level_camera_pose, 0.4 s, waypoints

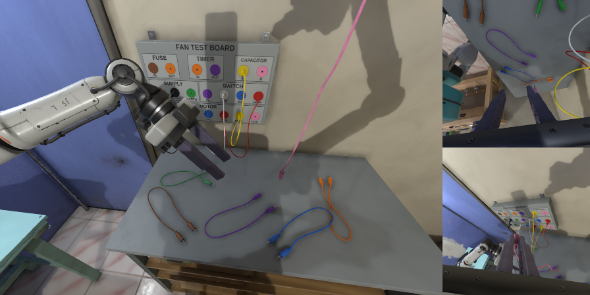R 153 -89 281, -52 59 62, 81 57 14, 11. L 0 281 270, 69 70 -19, 26 0 97, 49. Base. Head 0 40. Camera 504, 0 64 77, 100 0 0
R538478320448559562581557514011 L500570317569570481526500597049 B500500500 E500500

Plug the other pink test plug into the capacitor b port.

R538478320448559562581557514000 L500570317569570481527500596049
